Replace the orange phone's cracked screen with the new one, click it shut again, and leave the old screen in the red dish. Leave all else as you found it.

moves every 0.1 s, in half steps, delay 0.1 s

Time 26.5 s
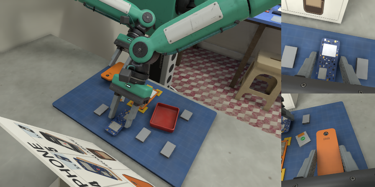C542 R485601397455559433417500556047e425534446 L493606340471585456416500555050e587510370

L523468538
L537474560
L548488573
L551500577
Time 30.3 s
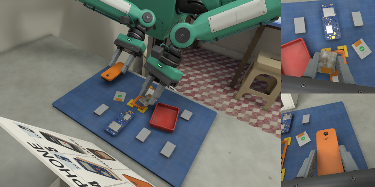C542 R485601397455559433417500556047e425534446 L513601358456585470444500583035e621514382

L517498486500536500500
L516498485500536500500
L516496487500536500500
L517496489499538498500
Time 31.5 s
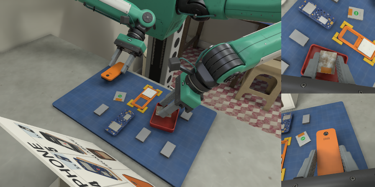C542 R485601397455559433417500556047e425534446 L525602348448585510519500598035e634533384

L503504498500510500500
hold
hold
hold
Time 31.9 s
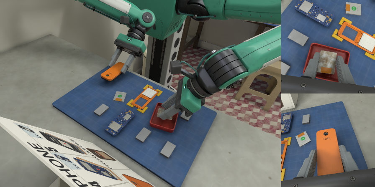C542 R485601397455559433417500556047e425534446 L525603347448584513524500597035e633533383

L501508504
L501518504
L501520502
L501518502500502500500
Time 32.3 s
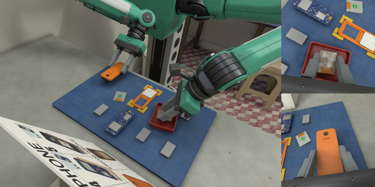C542 R485601397455559433417500556047e425534446 L525606347448584513524500597035e632534383

L499510503
hold
hold
hold
hold
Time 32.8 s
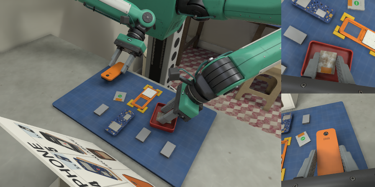C542 R485601397455559433417500556047e425534446 L525608347448584513524500597035e632534382

L499498503500500500514
L499498503500500500509
hold
hold
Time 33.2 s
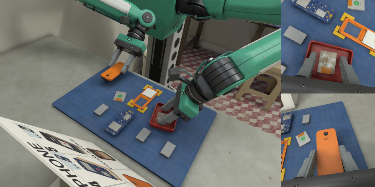C542 R485601397455559433417500556047e425534446 L525608347448584513524500597044e632534382

hold
hold
L499490503497500499503
L498480504497502499500
L489472512496512498500
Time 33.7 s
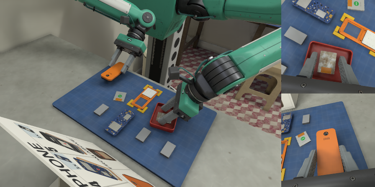C542 R485601397455559433417500556047e425534446 L525606348448585513525501597047e632533383

L477470520491526494500
L465480528487540492500
L457488533485548488500
L454496535482554488500
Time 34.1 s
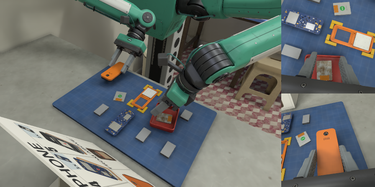C542 R485601397455559433417500556047e425534446 L518602353458589518551507586047e622524378

L454500535481558489500
L454500535481558489500
L454500535481558486500
L455500534481558486500
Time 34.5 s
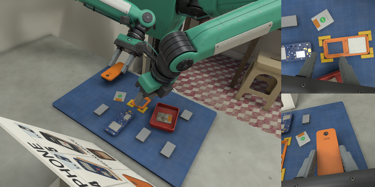C542 R485601397455559433417500556047e425534446 L508602360476595519583510554047e604515373

L454498532481558489500e419476482
L454498532481558489500e416480486
L455500530482556488500e412478491
L455504527482552488500e415482494
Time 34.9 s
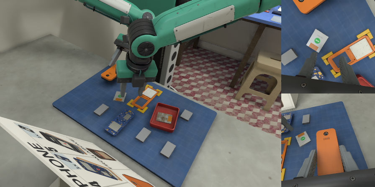C542 R485601397455559433417500556047e425534446 L498602366492599512599507512047e586509370

L458510527483546489500
L469516523488534493500
L481520515493522497500
L490514507497510499500
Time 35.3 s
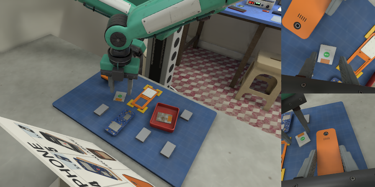C542 R485601397455559433417500556047e425534446 L491606370500600504599501484047e573507370

hold
hold
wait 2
L502504503499500498500
L504510502
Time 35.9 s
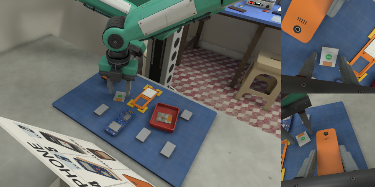C542 R485601397455559433417500556047e425534446 L491607370500600503599501483047e572508370

L502512503
L501512502
hold
L499500503
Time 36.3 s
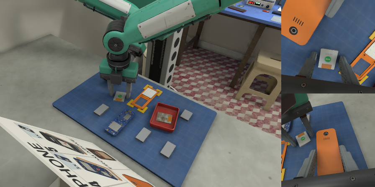C542 R485601397455559433417500556047e425534446 L491610370501600503599500483047e571509369

hold
hold
L499498503500498500484
hold
hold
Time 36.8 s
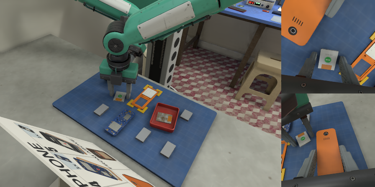C542 R485601397455559433417500556047e425534446 L491610371501600503599500484035e571508369

L501498502
hold
L499498503498500501495
L499498503
hold
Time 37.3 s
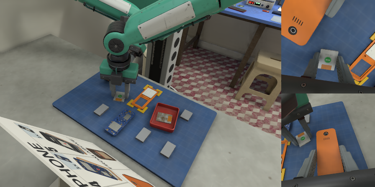C542 R485601397455559433417500556047e425534446 L491610370500600503599500484035e571508369

hold
L499490503
L499480503500498500500
L504468502500486500500e516504499
L507462500499472498500e526510495
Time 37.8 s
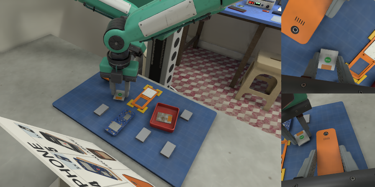C542 R485601397455559433417500556047e425534446 L491606371500600503599500489035e573508370

L511472498499456498500e519502500
L512486497500442500500
L512494497500436500500
L515496497500434500500e509490506
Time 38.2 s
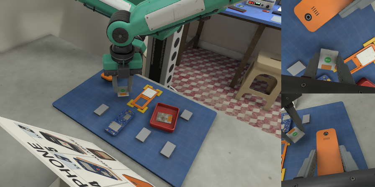C542 R485601397455559433417500556047e425534446 L494603369499600503596500529035e577506371

L515496497500434500500e518508498
L515498497500434500500e519510497
L515500497497434499500e511498502
L515498497497434499500
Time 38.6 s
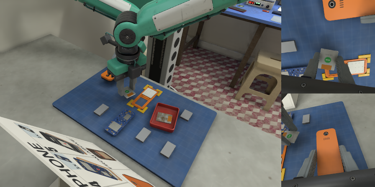C542 R486601397455559433417500556047e425534446 L497603368498600502570500572035e581506371

L513496498500432500500e512498504
L515498497500434500500e518512498
L517498496499434498500e514504500
L515498497499432498500
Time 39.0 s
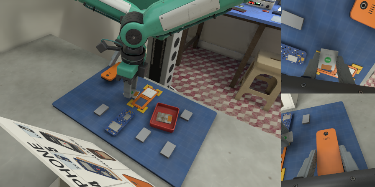C542 R485601397455559433417500556047e425534446 L501603367497600501525500597035e585506372

L513496498497432499500e504488507
L513498498498434501500e515508497
L515498497500434500500e515510497
L517498496500434500500e508498504
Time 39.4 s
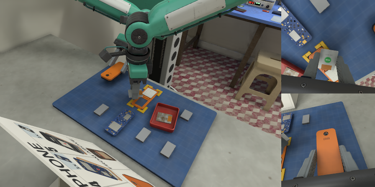C542 R485601397455559433417500556047e425534446 L504603366497600499474500597035e588505373

L515498497499434498500e503488508
R499496503 L515498497499434498500e506500501
L512502497499438498500e511512495
L512510497498444501500e507510496
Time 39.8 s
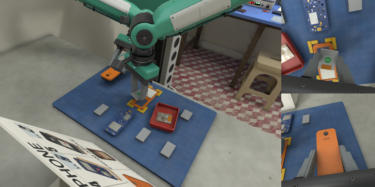C542 R485601397455559433417500556047e425534446 L507603365499600498431500573035e590505374

L511520498498460501500
L507524500500476500500
L502518503500488500500
L499504503500496500500
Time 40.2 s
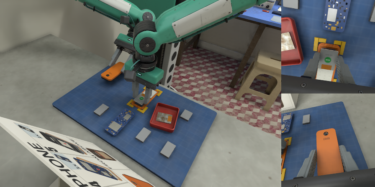C542 R485601397455559433417500556047e425534446 L509608364499600498417500556035e589506373

hold
hold
L501502502
L500506500
L500506500
